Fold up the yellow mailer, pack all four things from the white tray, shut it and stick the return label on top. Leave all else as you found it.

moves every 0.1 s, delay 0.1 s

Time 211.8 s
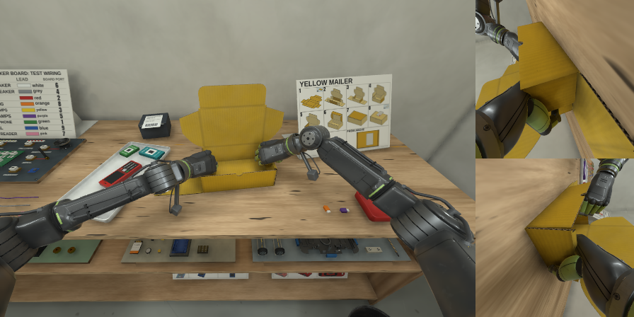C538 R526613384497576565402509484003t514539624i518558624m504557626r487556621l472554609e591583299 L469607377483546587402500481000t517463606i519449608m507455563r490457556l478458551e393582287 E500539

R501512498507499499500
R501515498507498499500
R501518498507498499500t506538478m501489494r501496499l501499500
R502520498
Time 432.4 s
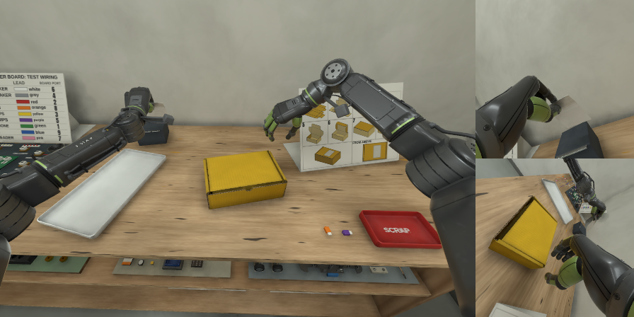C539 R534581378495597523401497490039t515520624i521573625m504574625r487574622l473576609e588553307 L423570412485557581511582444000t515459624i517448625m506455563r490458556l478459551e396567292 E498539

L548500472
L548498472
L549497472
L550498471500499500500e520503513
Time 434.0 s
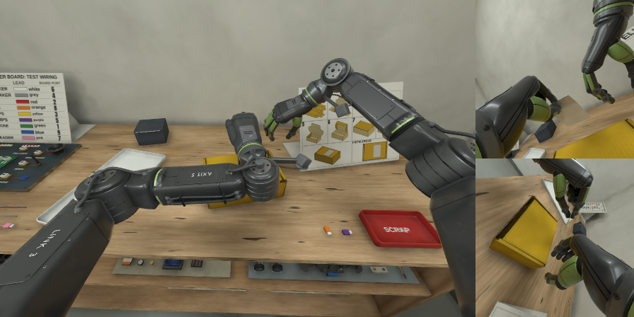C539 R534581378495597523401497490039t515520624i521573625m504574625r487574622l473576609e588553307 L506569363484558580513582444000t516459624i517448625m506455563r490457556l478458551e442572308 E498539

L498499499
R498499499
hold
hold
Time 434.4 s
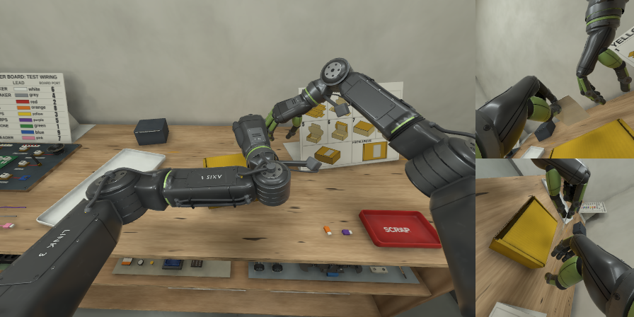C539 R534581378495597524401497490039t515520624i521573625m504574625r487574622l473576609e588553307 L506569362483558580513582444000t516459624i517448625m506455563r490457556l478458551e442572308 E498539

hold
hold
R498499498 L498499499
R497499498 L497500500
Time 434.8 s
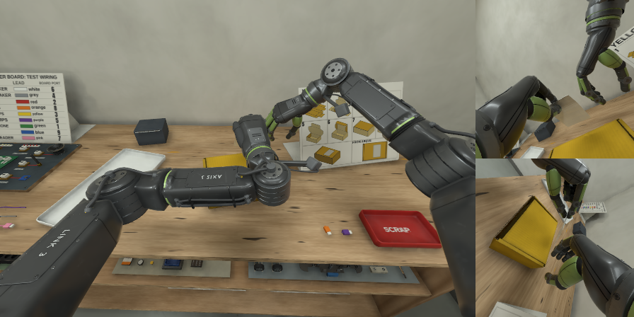C539 R534581378495597524401497490039t515520624i521573625m504574625r487574622l473576609e588553307 L506569362483558580513582444000t516459624i517448625m506455563r490457556l478458551e442572308 E498539

hold
L499499499
hold
hold
R499498499 L500509497
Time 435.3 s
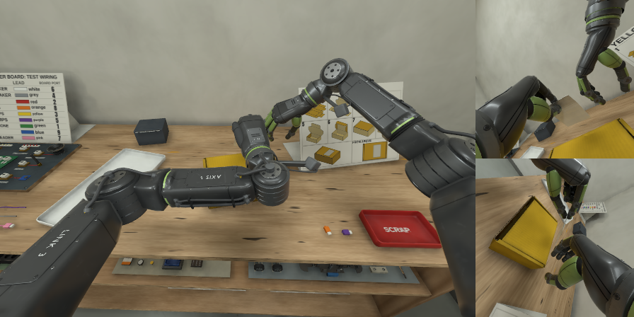C539 R533581378495597524401497490039t515520624i521573625m504574625r487574622l473576609e588553307 L506570363484558580513582444000t516459624i517448625m506455563r490457556l478458551e441572308 E498539

L501520496501500500500
L502524496
L503522495e503510497
L504520490e504509497
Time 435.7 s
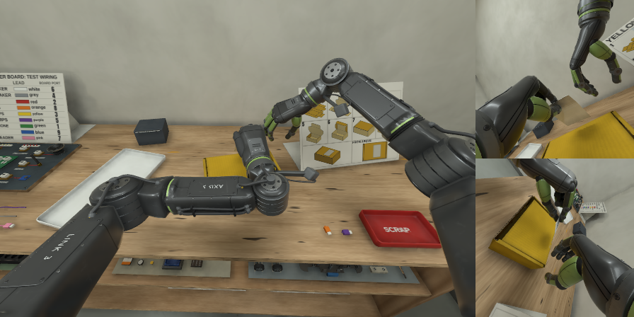C539 R533581378495597523401497490039t515520624i521573625m504574625r487574622l473576609e588553307 L507578362484557580513582444000t516459624i517448625m506455563r490457556l478458551e442577307 E498539

R496500498 L503519485e504511497
R478504494 L502519484e503511497
R458508489500499500500 L501518486e503512496
R450511488 L500517489e502518493
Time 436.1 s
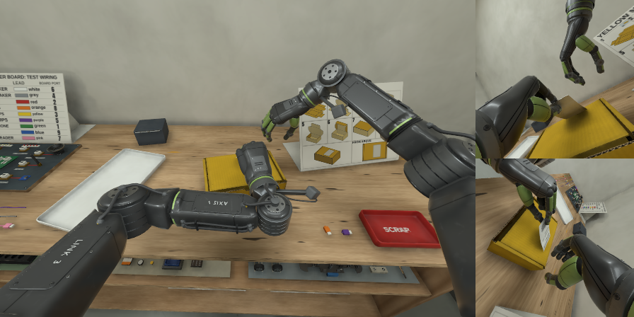C538 R527583377495597524401497489039t515520624i521573625m504574625r487574622l473576609e585554308 L508587356484557581512582444000t516459624i517448625m506455563r490457556l478458551e443582306 E498539

R455514489 L500517491e502523491
R465519490 L500516494e501523490
R474523491 L500513495e501521490
R485520494 L500507497e500512494
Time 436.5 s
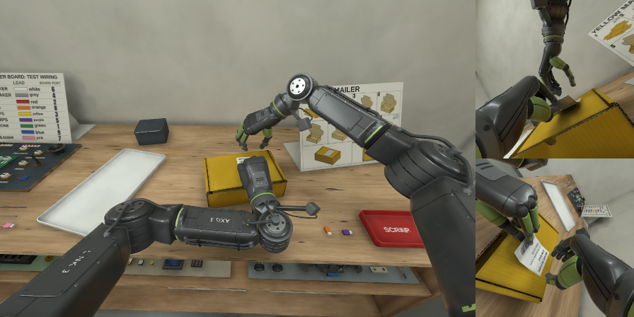C538 R509591372495597523401497489039t515520624i521573625m504574625r487574622l473576609e581559310 L509595353483557580513582444000t516459624i517448625m506455563r490457556l478458551e444592301 E498539

R492516496 Le500504498
R497512498
R500509499
R500504499
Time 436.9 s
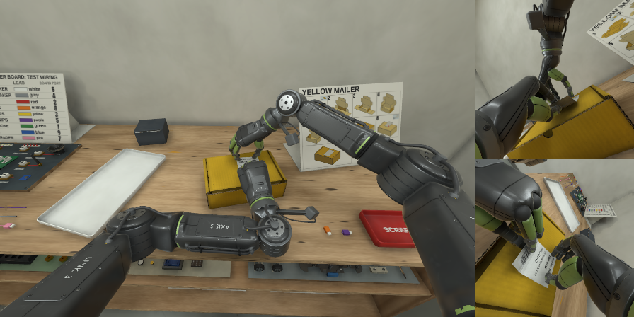C538 R506598371495597523401497489039t515520624i521573625m504574625r487574622l473576609e580562310 L509596352483557580513582444000t515459624i517448625m506455563r490457556l478458551e444593301 E498539

hold
hold
R500502500
R500504500
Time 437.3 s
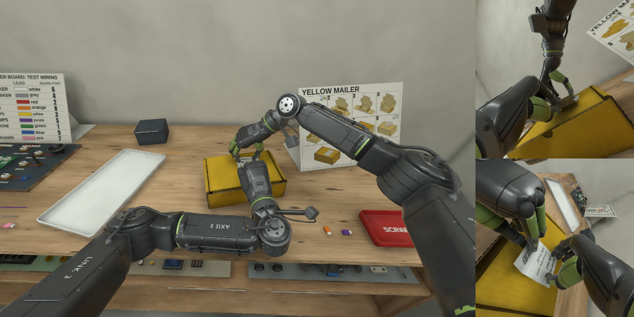C538 R506598372494597524401497489039t515520624i521573625m504574625r487574622l473576609e580562310 L509596353483557580513582444000t516459624i517448625m506455563r490457556l478458551e444593301 E498539

R500507499i501501500
R500509499 Lt503493498i501507498
R500510500t501500501
hold
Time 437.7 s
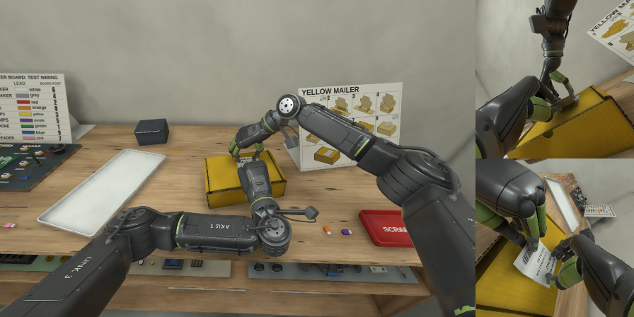C538 R506598372494597524401497489039t514520624i521573625m504574625r487574622l473576609e580562311 L509596353483557580513582444000t516459624i516448626m506455563r490457556l478458551e444593302 E498539

hold
Ri500502501 L499498500t502494498i501505498
R501512500t502500500 L499497500t500498499i500502499e501505497
Lt500501500i500499500
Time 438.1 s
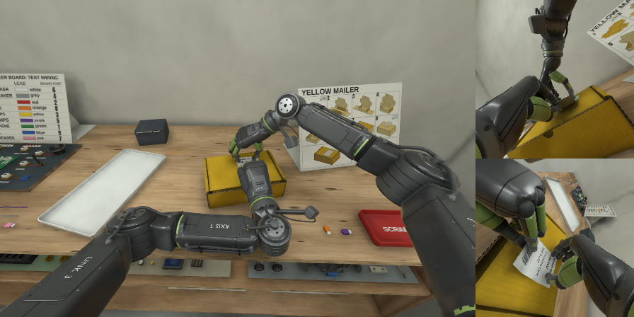C538 R506598372495597524401497489039t514520625i521573625m504574625r487574622l473576609e580562311 L509596353483557580513582444000t516459624i516448626m506455563r490457556l478458551e444593302 E498539

Lt500503500i500497500
L500499500t500505500i499495500
Lt500514500i499486500m500502503r500502503l500501501
Ri501503501 Lt500516500i499488500m500503505r500501503l501502505
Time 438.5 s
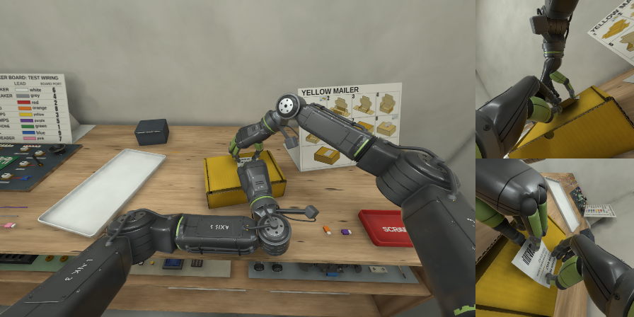C538 R506598372494597524401497489039t514520624i521573625m504574625r487574622l473576609e580562311 L509596353483557580513582444000t515463624i516444625m507455563r490457556l478459551e444595301 E498539

Lt500514499i499492500m500501507r500502506l500501504
Rt503500501 L500498498498500499500t499509499m500500505l500501503
L500497497493500498500l500500502
L501496496489501498500t499505500m500500502r500500502
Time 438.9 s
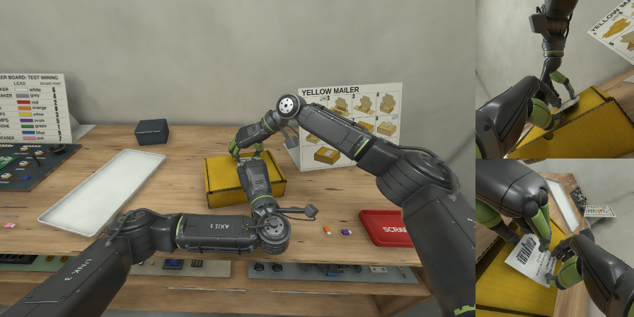C538 R506598372494597524401496489039t515520624i521573625m504574625r487574622l473576609e580562311 L509596353483558580513582444015t516476623i515434626m507457570r490459562l478460555e444595301 E498539

L501495495488501498500m500500502r500500502l501500502
R500513499i500503500 L501495494489500498500t499503501m500500502r500500502
L500496496489500498500t500495501m500500502r500500502l500500502
Rt503499500i500504500 L499497497490500498500t500493501m500500502l500500502
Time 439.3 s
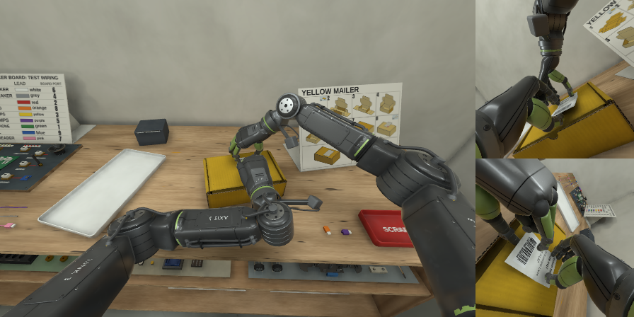C538 R506598372494597524401497489039t514520625i521573626m504574625r487574622l473576609e580562311 L509595352486570570515571431019t515480624i515434626m507457572r490459564l479460558e446594301 E498539

L499498497493500498500
L500498496496500499500t500497500m499499501
Rt504499500 L500498495
L500499495
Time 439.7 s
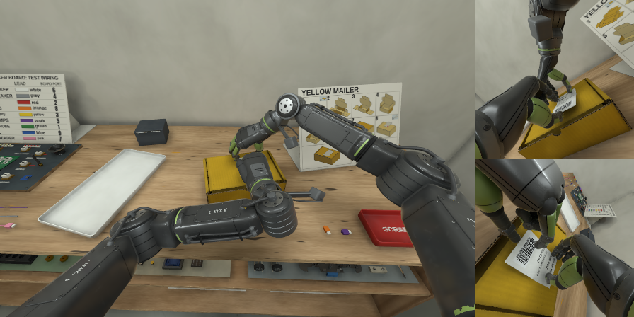C538 R506598372494597525401497489039t514520624i521574625m504574625r487574622l473576609e580562311 L510594350488578561517563424013t515473625i515434626m507457574r490459565l478461559e447594301 E498539

Ri501504501 L500500495
Rt505499501 L500500495
L501499495
L501499495
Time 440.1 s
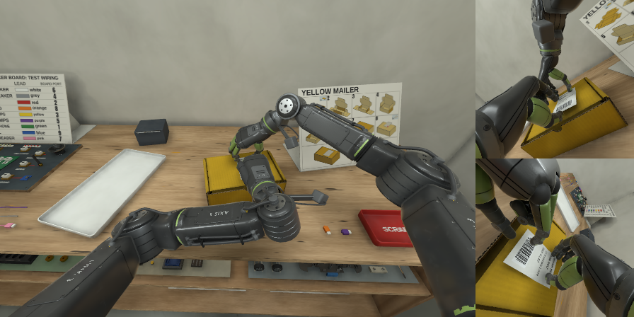C538 R506599372494597524401497489039t514520624i521573625m504574625r487574622l473576609e580562311 L510594347487578561517562424013t515473625i515434626m506457574r490459565l478461559e448595301 E498539

R500512499i501504501 L500499496e501497502
hold
hold
Rt505498501
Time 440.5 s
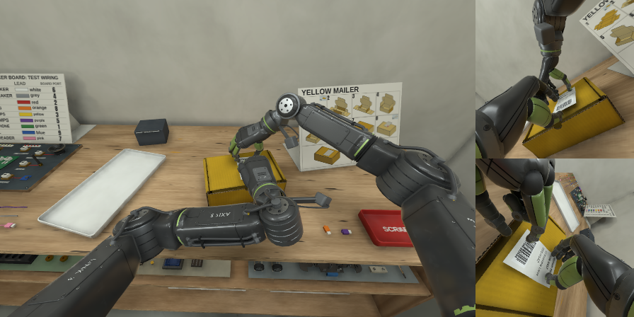C538 R506598372494597525401497489039t514520624i521573625m504574625r487574622l473576609e580562311 L511594346487578561517562424013t515473625i515434626m506457574r490459565l478461559e448594301 E498539

Ri501504501
hold
Rt506498501 L499500501
hold
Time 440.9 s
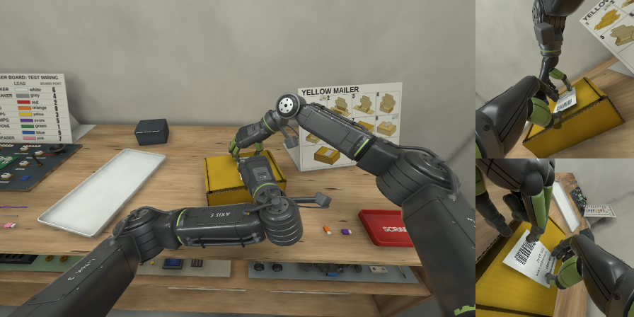C538 R506598372494597525401497489039t514520624i521573625m504574625r487574622l473576609e580562311 L511594346487578561517562424013t515473625i515434626m506457574r490459565l478461559e448594301 E498539

Ri500505501
hold
hold
L498481494499500500500t500508500i500492500e506500499
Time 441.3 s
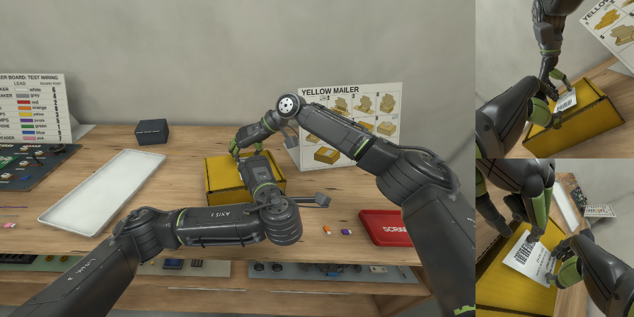C538 R506598372494597525401497489039t515520625i521573626m504574625r487574622l473576609e580562311 L511594346487578561517562424013t515473625i515434626m506457574r490459565l478461559e448594301 E498539

L493465488499501500500t500520500i500480500e513512492
Rt506498500 L477470489497504502500t500520500i500480500e497516491
L459483494496506504500
L449488497496507504500
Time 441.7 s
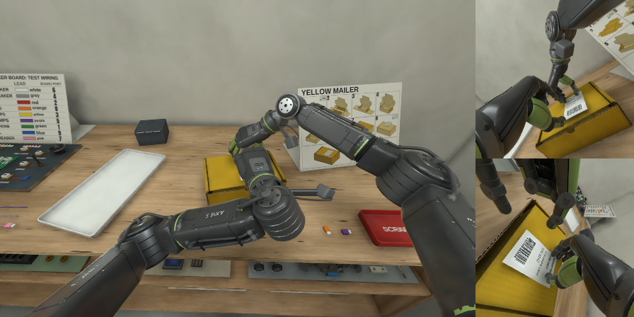C538 R506598372494597525401497489038t514521625i521574626m504574625r487574622l473576609e580562311 L506584342488580559514560421037t515489625i515417626m506457574r490459565l478461559e449598299 E498539

L447491497495507504500
L448493497495507504500i500499500
Rt507498501i501506501 L449493498495508504500e449498489
L448492499495508504500
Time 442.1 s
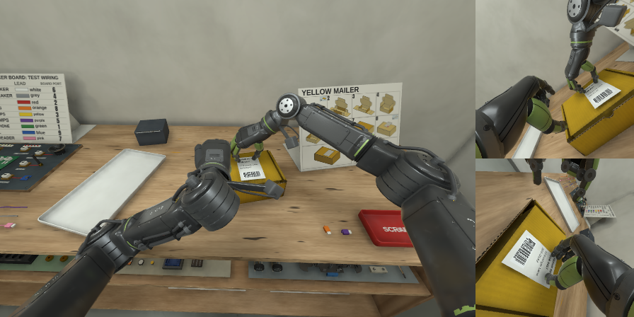C538 R506598372494597524401496489039t514519624i521573626m504574625r487574622l473576609e580563311 L481579340490583554499555416045t515494625i515412626m506457574r490459565l478461559e423599295 E498539

L447491499495507504500
Ri501507501 L448491499495507504500
L450492499495508504500
Rt507499500 L451493498495508504500
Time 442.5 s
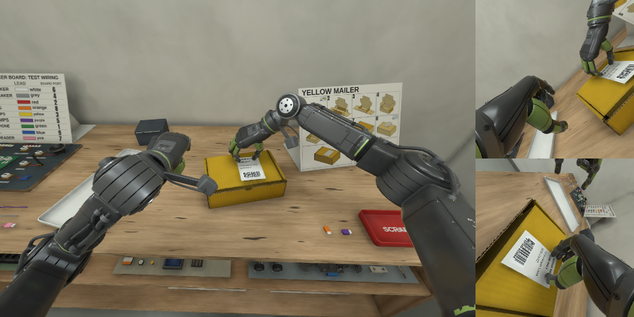C538 R506598372494597525401497489039t515519625i521573626m504574625r487574622l473576609e581562311 L459575340491587549486548413045t515494625i515412626m506457574r490459565l478461559e402597285 E498539

L455493498495507504500
Ri500508500 L472495499497504503500e475490482
L491497500
hold
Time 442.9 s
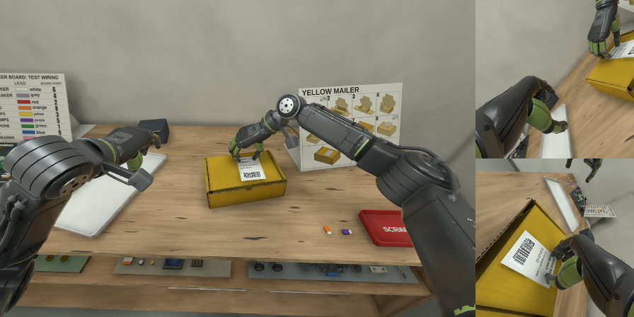C538 R506598372494597525401497489039t515519624i521573625m504574625r487574622l473576609e581562311 L443573339491589545476542412045t515494625i515412626m506457574r490459565l478461559e392593277 E498539

hold
Rt502502500i500501500m500499500
Rt501507499i500496500m500498499
Rt501512498i500493499m500497499 L501500500
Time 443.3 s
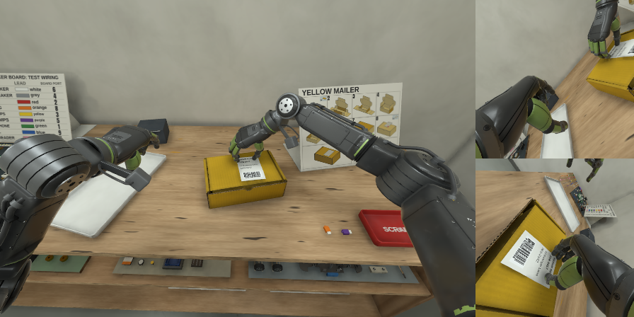C538 R506598372494597525401497489041t515519624i521576625m504574625r487574622l473576609e581562311 L443573339490589545476542412045t515494625i515412626m506457574r490459565l478461559e391593277 E498539

Rt502514498m500497499 L502500500
hold
R503512500t502504500
Rt501498501i501496501m500501501
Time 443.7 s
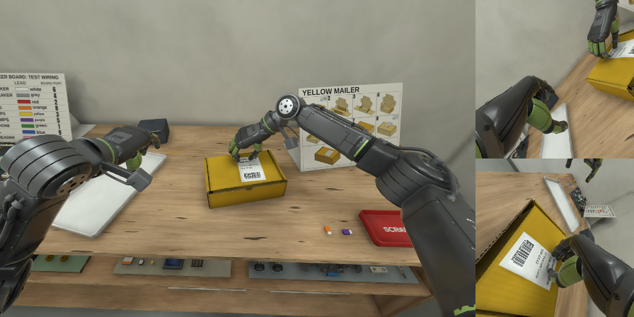C538 R506599372493597524401496489027t515530622i520573624m504571624r487574622l473576609e581563311 L444573339491589545476542412045t515494625i515412626m506457574r490459565l478461559e392593278 E498539

Rt501496501i501498501
R504510501t501494502m500502501
R505505502499500497500t501493501i501500500
R505502501
R505502496499500497500t500494501i500499500m500501500
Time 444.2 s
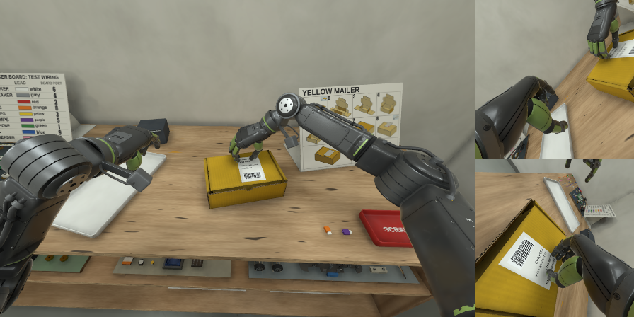C538 R506598372494597523401497489032t515526623i521574625m504572625r487574622l473576609e580563311 L444573339491589545476542412045t515494625i515412626m506457574r490459565l478461559e392593277 E498539

R506502489t500496501
R507503481
R507503476
R507503474 L501499499
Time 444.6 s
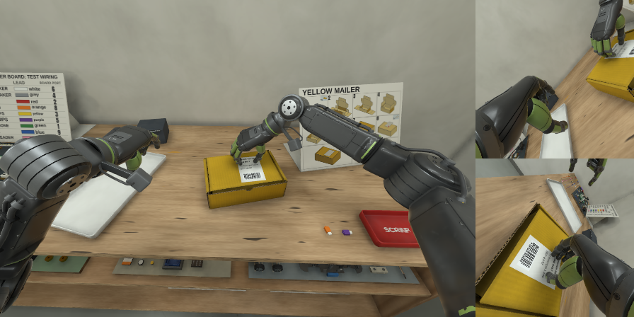C538 R508598367495597523401498489036t515522624i520573625m504573625r487574622l473576609e584562309 L444573338491589545476542412045t515494625i515412626m506457574r490459565l478461559e392593277 E498539

R507504474
R506504475
R506504475
R506504475i501501501
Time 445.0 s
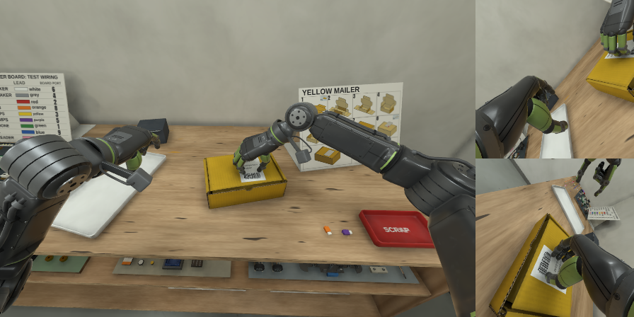C538 R510599356495597523401498489036t515521624i520572625m504573625r487574622l473576609e592564305 L444573338491589545476542412045t515494625i515412626m506457574r490459565l478461559e392593277 E498539

R505504480t500499500
R504503489
R502504496
Rt500499500i501501500
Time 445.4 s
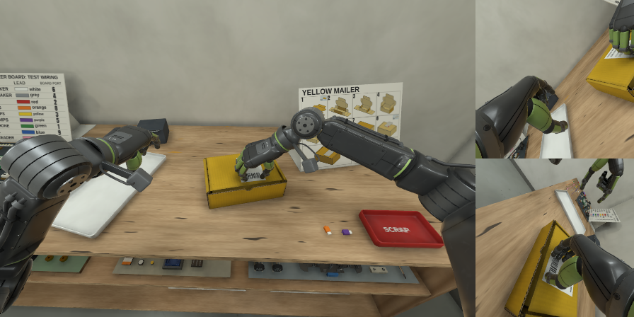C538 R512599350495597523401498489037t515521624i520573625m504573625r487574622l473576609e597564302 L444573339490589545476542412045t515494625i515412626m506457574r490459565l478461559e392593277 E498539

hold
R501495499500500500500t500487500i501514500m500512500r500511500l500511500
R503486498500501499500t501481500i501520500m500515500r500514500
R511479499501503500500t500485500i501516500l501508500
R523478501502505502500t500494500i500505500r500506500
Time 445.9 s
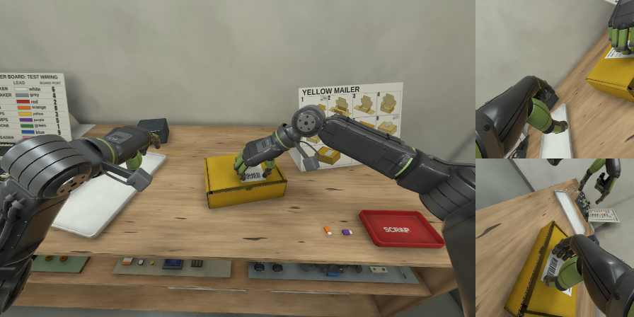C538 R512596350496597523401498490058t515511625i521584626m504583625r487583622l472586610e597563302 L444573338490589545476542412045t515494625i515412626m506457574r490459565l478461559e392593277 E498539

R533478502503508504500t500501500i500498500l500503499
R540476502504510505500
R542476502504510505500t500501500
R542477502504510504500e527492473
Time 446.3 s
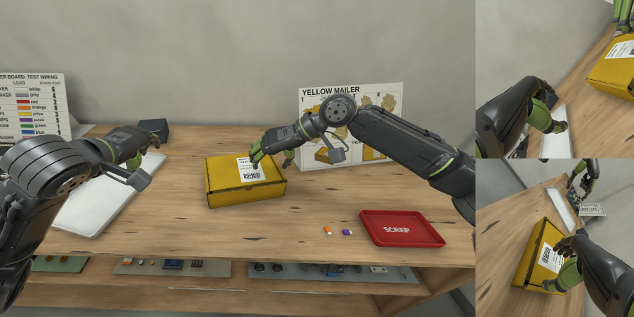C538 R527585352493595529400492503068t515506624i521589625m504588625r487589622l473587610e610560292 L444573338491589545476542412045t515494625i515412626m506457574r490459565l478461559e392593277 E498539

R541478502504511504500
R541478502504511505500
R542478503504510505500
R542478502504510504500
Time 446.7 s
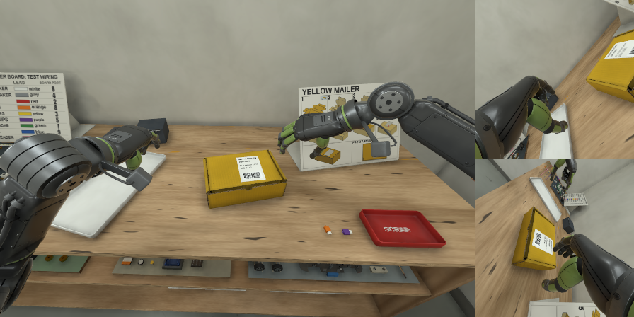C538 R543577353492593535403485516068t515505624i521588625m504588625r487589622l473587610e619558282 L444573338491589545476542412045t515494625i515412626m506457574r490459565l478461559e392593277 E498539

R532483501503508503500
R514492500502504502500
hold
hold
